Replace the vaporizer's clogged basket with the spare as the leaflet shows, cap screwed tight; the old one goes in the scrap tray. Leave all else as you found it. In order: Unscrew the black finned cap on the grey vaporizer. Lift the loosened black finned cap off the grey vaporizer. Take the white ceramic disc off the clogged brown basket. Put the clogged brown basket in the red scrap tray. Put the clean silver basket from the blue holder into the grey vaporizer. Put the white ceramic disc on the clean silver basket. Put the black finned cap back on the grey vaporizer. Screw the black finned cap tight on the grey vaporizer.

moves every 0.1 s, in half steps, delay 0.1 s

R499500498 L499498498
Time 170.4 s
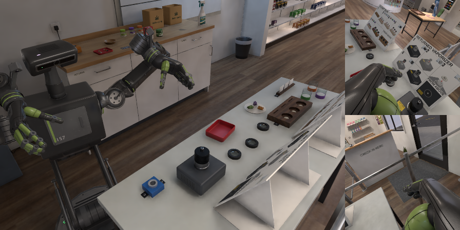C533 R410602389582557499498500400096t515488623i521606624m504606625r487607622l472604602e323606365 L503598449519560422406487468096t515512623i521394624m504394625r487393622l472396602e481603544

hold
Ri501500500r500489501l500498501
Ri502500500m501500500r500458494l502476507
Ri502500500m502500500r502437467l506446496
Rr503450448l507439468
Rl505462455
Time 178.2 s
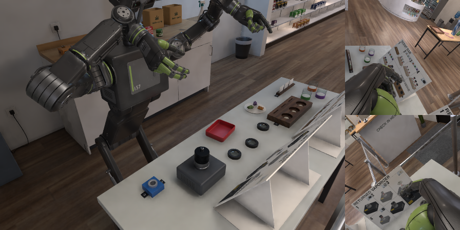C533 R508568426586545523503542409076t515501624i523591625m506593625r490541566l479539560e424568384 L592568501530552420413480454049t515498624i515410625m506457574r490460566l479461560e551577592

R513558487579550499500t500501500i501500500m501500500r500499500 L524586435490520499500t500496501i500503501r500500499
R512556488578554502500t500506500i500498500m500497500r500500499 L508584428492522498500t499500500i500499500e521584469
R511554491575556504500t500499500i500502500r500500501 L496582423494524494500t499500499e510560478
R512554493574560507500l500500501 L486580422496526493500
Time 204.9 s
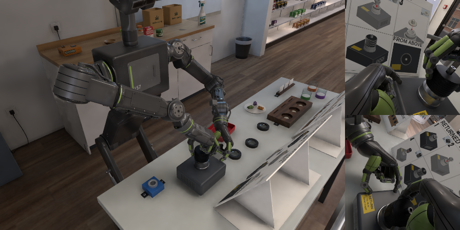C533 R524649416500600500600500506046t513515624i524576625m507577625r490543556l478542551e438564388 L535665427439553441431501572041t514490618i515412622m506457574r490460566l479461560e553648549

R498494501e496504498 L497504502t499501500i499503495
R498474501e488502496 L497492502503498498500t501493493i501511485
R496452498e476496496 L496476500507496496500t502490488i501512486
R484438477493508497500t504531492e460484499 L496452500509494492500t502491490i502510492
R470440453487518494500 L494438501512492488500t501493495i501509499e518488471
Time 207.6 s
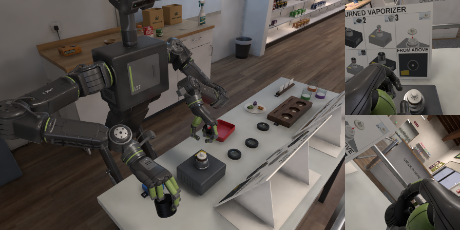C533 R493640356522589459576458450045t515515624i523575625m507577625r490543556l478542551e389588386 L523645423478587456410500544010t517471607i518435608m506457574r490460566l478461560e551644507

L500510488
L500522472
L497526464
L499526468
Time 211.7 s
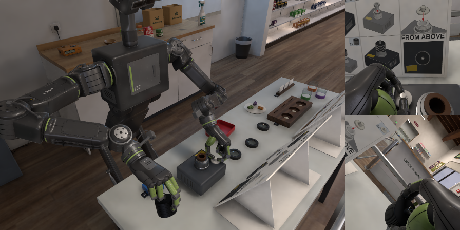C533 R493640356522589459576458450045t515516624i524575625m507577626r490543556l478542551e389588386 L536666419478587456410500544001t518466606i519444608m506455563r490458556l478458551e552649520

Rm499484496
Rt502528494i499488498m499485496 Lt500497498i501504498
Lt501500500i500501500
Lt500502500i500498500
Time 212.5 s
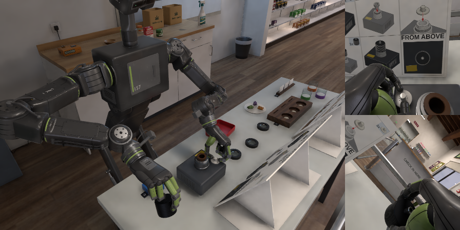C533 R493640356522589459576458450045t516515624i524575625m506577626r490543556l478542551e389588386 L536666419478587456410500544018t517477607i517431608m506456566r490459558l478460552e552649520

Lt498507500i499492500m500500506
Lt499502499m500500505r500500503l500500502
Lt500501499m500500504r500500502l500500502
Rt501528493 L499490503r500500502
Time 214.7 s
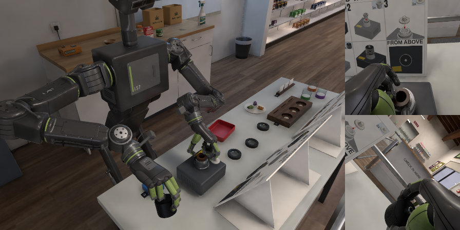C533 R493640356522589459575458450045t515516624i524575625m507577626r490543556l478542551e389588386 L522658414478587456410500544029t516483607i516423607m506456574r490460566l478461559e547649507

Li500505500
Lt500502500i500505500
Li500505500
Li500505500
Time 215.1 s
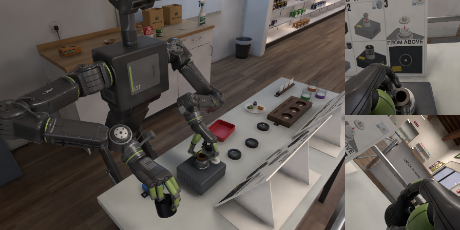C533 R493640356522589459575458450045t515516624i524575625m507577626r490543556l478542551e389588386 L522658414478587456410500544022t517479607i517429608m506456574r490460566l478461559e547649507

Lt499500500i500501500
L499498503t500496499i501502499m500500499r500500499
Lt500492498i501506497m500500497r500500497l501499498
Lt501489497i502510496
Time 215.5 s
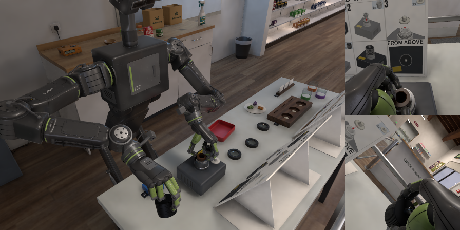C533 R493640356522589459576458450045t515516624i524575625m507577626r490543556l478542551e389588386 L522658414478587456410500544022t516481607i517432608m506456574r490460566l478461559e547649507

Lm500500497r500500497l501500497
Lt501490498i502511496m500500497r500500497l500500498
Lm500500497l500500498
Li502512495m500500497r500500497l500500498
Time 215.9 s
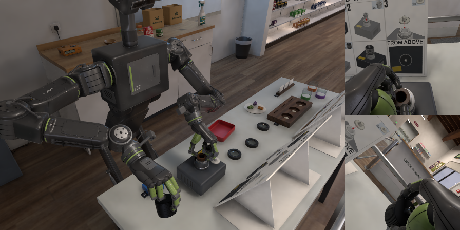C533 R493640356522589459576458450045t515516624i524575625m507577626r490543556l478542551e389588386 L522658414478587456410500544018t517477606i518432608m506456570r491460562l479460556e547649507

L499494503m500500497l500499498
L499488503m500500497r500499497l500499498
L499476503
L499464503m500500497l500499498
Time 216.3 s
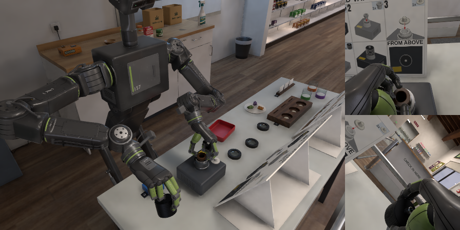C533 R493640356522589459576458450045t515516624i524575625m507577626r490543556l478542551e389588386 L522657414478587456410500544017t517476607i518432608m506456566r491460559l479459553e547648506

L512456516500502500500r499499499
L531454540500506500500e535478523
Rt502528493i498487497 L549464562500512500500e550480561
L560484576500522500500m500499499r500499499l500500499e552484599
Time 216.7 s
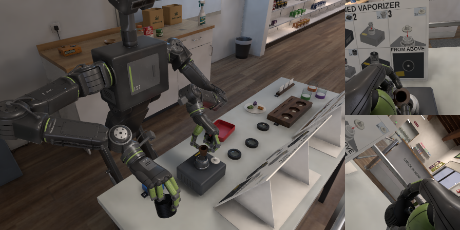C533 R493640356522589459575458450045t515516624i524575625m507577626r490543556l478542551e389588386 L526648419476587456412500547017t517476607i518432608m506456563r490459557l478458552e554644511

L563498581500526500500e547484621
L562504584500524500500e540478630
Rt502530493m500484495 L554504586500522500500
L547504591500520500500
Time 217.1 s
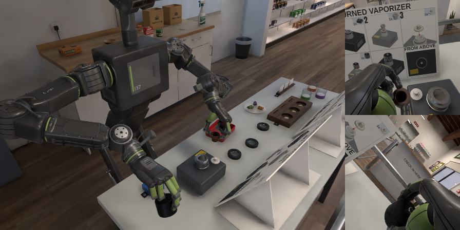C533 R493640356522589459576458450045t515515624i524575625m507577626r490543556l478542551e389588386 L538648434470587461420500560018t517476607i518432608m506455562r490458556l478458551e561641532

L544506593500518500500
L540510595500514500500
L534514596500508500500
L526520598500506500500
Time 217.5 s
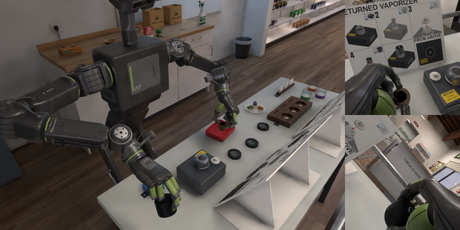C533 R493640356522589459576458450045t515515624i524575625m507577626r490543556l478542551e389588386 L548649454465587465429500571018t517476607i518432608m506455562r490458556l478458551e563630561

L518528596
L512536593
L504542581
Rt502529493i498488498m499485495 L502548569
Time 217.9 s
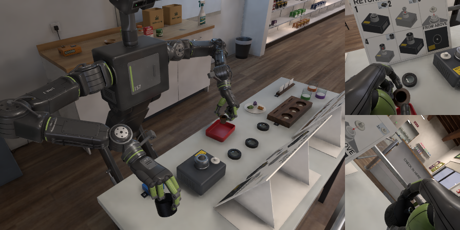C533 R493640356522589459576458450045t515515624i524575625m507577626r490543556l478542551e389588386 L553657478464587466431500572018t517476607i518432608m506455562r490458556l478458551e557595588

L501542553
L502528534
L500512516500502500500
Rt503530492m499484495 L498502508
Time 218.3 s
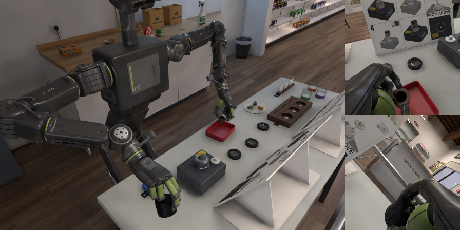C533 R493640356522589459576458450045t515515624i523575625m507577626r490543556l478542551e389588386 L553665487464587466431500572018t517476607i518432608m506455562r490458556l478458551e556586588

L498500504
L498498501
hold
Rt501529493i499487497 L500516496
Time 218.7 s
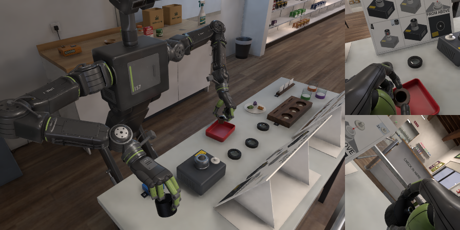C533 R493640356522589459576458450045t516516624i523575625m506577626r490543556l478542551e389588386 L553665488464587466431500573018t517476607i518432608m506455562r490458556l478458551e556586588

L502548485
L504560484
L502544492
L500524500
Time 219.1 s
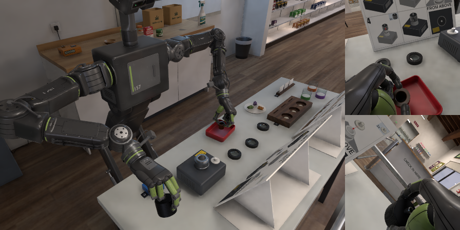C533 R493640356522589459576458450045t516515624i523575625m506577626r490543556l478542551e389588386 L553674485464587466432500573018t517476607i518432608m506455562r490458556l478458551e557598588

L498514501
L498508501
Rt500529493
hold
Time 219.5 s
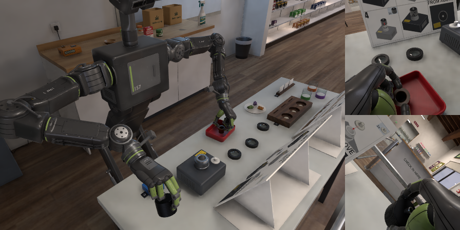C533 R493640356522589459576458450045t516515624i523575625m506577626r490543556l478542551e389588386 L554678485464587466431500573018t517476607i518432608m506455562r490458556l478458551e556603588

hold
hold
hold
L497496499
hold
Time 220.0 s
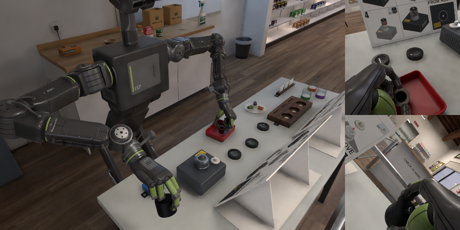C533 R493640356522589459576458450045t515515624i523575625m506577626r490543556l478542551e389588386 L554678485464587466431500573018t517476607i518432608m506455562r490458556l478458551e556603588

hold
hold
Lt500495498i500506498
Lt501500500i500501500
Lt500502500i500498500
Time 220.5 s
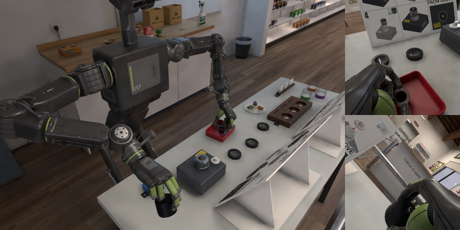C533 R493640356522589459576458450045t515515624i523575625m506577626r490543556l478542551e389588386 L554678485464587466431500573018t517476607i518432608m506455562r490458556l478458551e556603588

Lt499505501i500496500
Lt497506500i499493499m500501503r500501502l500501501
Lt499505499m500502507r500503503l501503503
Lt500501499i499497500m500502507r500501506l501502505
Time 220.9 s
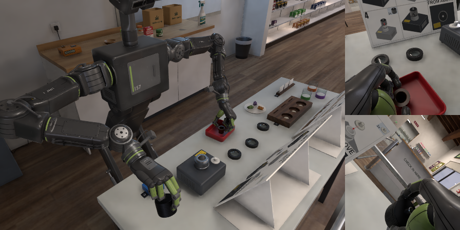C533 R493640356522589459576458450045t515515624i523575625m506577626r490543556l478542551e389588386 L553678485464587466431500573027t515482607i517425608m506456566r490459558l478460552e556603588

Li499500500m500500506r500501504
L498478501m500499505r500500503l500500502
L497444499r500500502l500499503
L490424483500498500500r500500502
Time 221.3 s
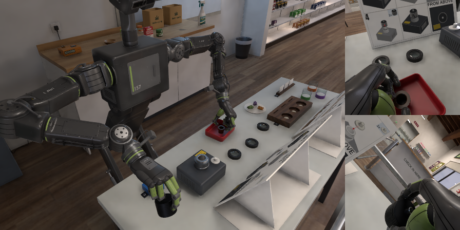C533 R493640356522589459576458450045t515515624i523575625m506577626r490543556l478542551e389588386 L554675485464587466431500573026t516482606i516425608m506456572r490460562l478461556e557601588

L480426456m500500501r500500502
Rt500529493m501485495 L472436433500496500500r500500502l500500501e509588476
L466446420r500500502e517622446
L462452413498494501500l500501501
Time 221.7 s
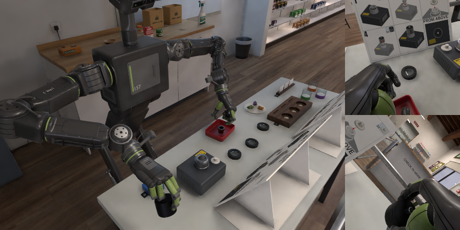C533 R493640356522589459576458450045t514516624i524575625m507577626r490543556l478542551e389588386 L549660474465587465430500571026t516482606i516425608m506456574r490460565l478460558e558606586

L457458412500490500500
Rt503530493m499483496 L451462415500486500500
L445466416500484500500
L437474419500484500500
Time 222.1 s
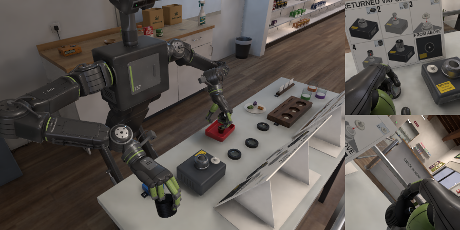C533 R493640356522589459576458450045t513516624i524575625m507578626r490543556l478542551e389588386 L538650452467586462423499564026t516482606i516425608m506456574r490460566l478461559e561637553

L430482423500484500500l501500500
L426486428499484498500
Rt504529493 L423490430499484498500e460524359
L419496434500486500500e451514371
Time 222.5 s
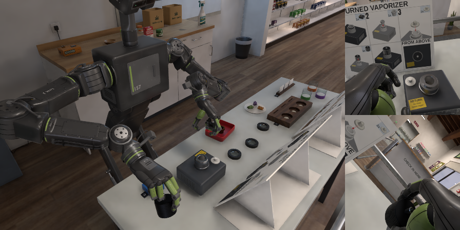C533 R493640356522589459576458450045t513516624i524575625m507577626r490543556l478542551e389588386 L523647435473587458416500554026t516482606i516425608m506456574r490460566l479461559e555647521

L415502439500488500500e438512385
L412506446500488500500e433508400
Rt503528494i498488498m499484495 L408512452500488500500e429506412
L407518458500490500500e425506426
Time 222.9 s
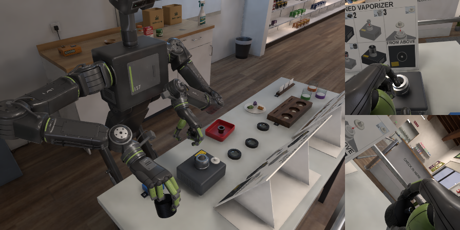C533 R493640356522589459575458450045t514515624i524575625m507577626r490543556l478542551e389588386 L506648423476587456412500547026t516482606i516425608m506456574r490460566l479461559e544648502

L405520461e438494435
L408528464e461474439
Rt503529493 L415540467e476464444
L431556474e483468456
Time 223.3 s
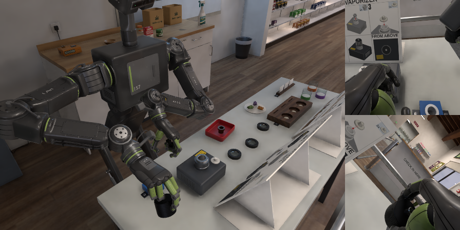C533 R493640356522589459575458450046t515515624i523575625m507577626r490543556l478542551e389587386 L485654414478587455410500544026t516482606i516425608m506456574r490460566l479461559e531647487

L450568483e490482476
Rt502531492i498487497 L472560491e489498493
L485538498e491506501
L491518501
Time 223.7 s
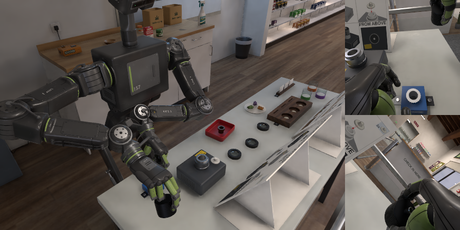C533 R493640356522589459575458450045t515515624i523575625m507577626r490543556l478542551e389587386 L475667410478587455410501544026t516482606i516425608m506456574r490460566l479461559e528643481

hold
hold
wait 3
L502498503
L503498505
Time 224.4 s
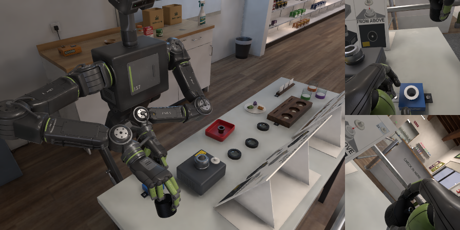C533 R493640356522589459576458450045t515515624i523575625m507577626r490543556l478542551e389588386 L475669410478587455410500545026t516482606i516425608m506456574r490460566l479461559e527643481

hold
Rt502532492m499483495
hold
L500500500
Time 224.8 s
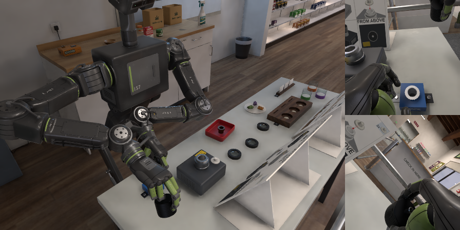C533 R493640356522589459576458450045t515515624i523575625m506577626r490543556l478542551e389588386 L475669410478587455410500545026t516482606i516425608m506456574r490460566l479461559e528643482

L502508485
L503516470
Rt501531492i499487498 L504522465
L504522465
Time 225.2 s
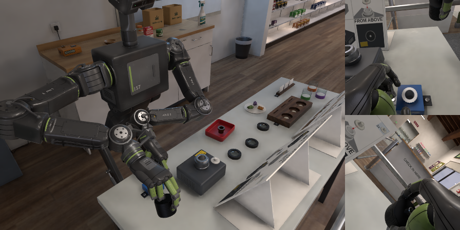C533 R493640356522589459575458450045t515515624i523575625m506577626r490543556l478542551e389588386 L475671406478587456410500545026t516482606i516425608m506456574r490460566l479461559e527643481

L504522479
L501522497
Rt501530493m500484495 L500516504
L500508504
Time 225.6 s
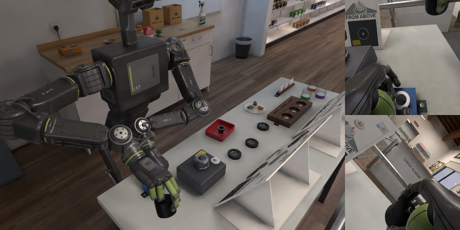C533 R493640356522589459575458450045t515515624i523575625m506577626r490543556l478542551e389588386 L476677401478587456411500545026t516482606i516425608m506456574r490460566l479461559e525644481

hold
Rt502529493
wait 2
L501496502t500499500
L501492502
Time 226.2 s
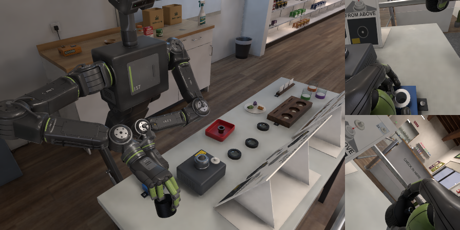C533 R493640356522589459576458450045t514515624i523575625m506577626r490543556l478542551e389588386 L476678401478587455411500545026t516482606i516425607m506456574r490460566l479461559e525645481

Rt502528494i499488498
hold
hold
Lt501496500i501505500
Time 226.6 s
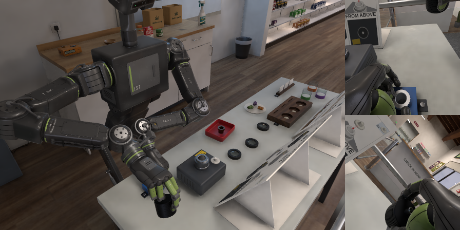C533 R493640356522589459576458450045t514515624i523575625m506577626r490543556l478542551e389588386 L476677401478587455410500545025t516481606i516425608m506456574r490460566l479461559e525644481

hold
Li500505500
Lt499503500i500505500
Li500505500
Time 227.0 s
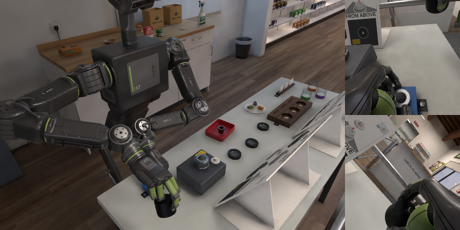C533 R493640356522589459576458450046t514515624i523575625m506577626r490543556l478542551e389588386 L476677401478587455411500545020t517478606i517430608m506456574r490460566l479461559e525644481

Li501505500
Li501505500
Li500505500
Rt503529493m500485496 Lt500496500i500502499
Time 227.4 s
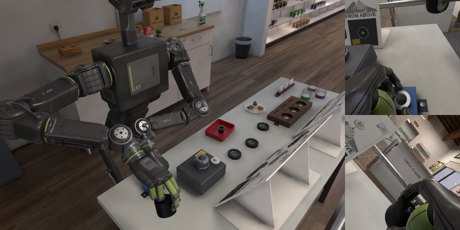C533 R493640356522589459576458450046t514515624i523575625m506577626r490543556l478542551e389588386 L476677401478587455410500545021t516482607i518436608m506456574r490460566l479461559e525644481

Lt501494499i501503498m500500497r500500497l500500497
L499494503
Rt502530492m500484495 L499488503t500495498i501507497m500500497r500500497e503492493
L499476503m500500497r500500497l501499498e504488491
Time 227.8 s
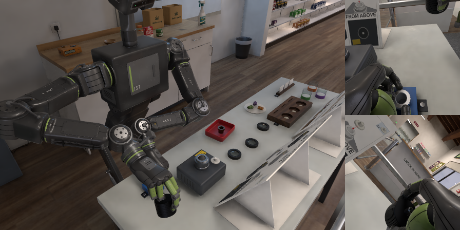C533 R493640356522589459576458450045t514515624i523575626m506577626r490543556l478542551e389588386 L476676401478587455410500545018t517478607i518434608m506456571r490460563l479461557e525644481

L499464503m500500497l501499498e503486489
L508444505m500500497r500500497l501499498e509480488
L522422510m500500497r500500497l500500498e527460484
Rt502529493 L537412515e552432478
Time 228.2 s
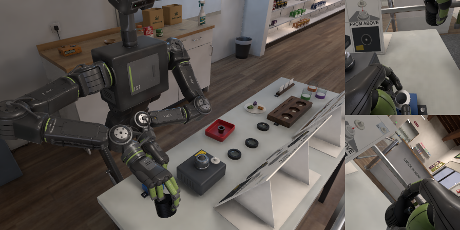C533 R493640356522589459575458450045t514515624i523575626m507577626r490543556l478542551e389588386 L477667401478587455411500545018t517478607i517434609m506456568r490460560l479460554e526641479

L548414518t499496498i502509496m500500497r500499498l500500498e568412481
L563430523t499495498i502510496m500500497e580406497
L577454528t499494497i502511495m500499498l500499498e583426522
Rt502528494m500485496 L589472533t499492496i502512494m500499498r499499499e579460546
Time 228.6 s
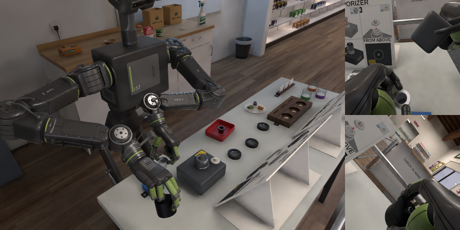C533 R493640356522589459576458450045t514515624i523575626m507577626r490543556l478542551e389588386 L489651405478587455411501545018t517478608i518434609m506456564r491459558l479460552e540624476

L592482533t499494497i502511495e571482560
L592488533t499497497i501509496r500499499l500499499e566488568
L588490531r500499499e561486571
L583494530
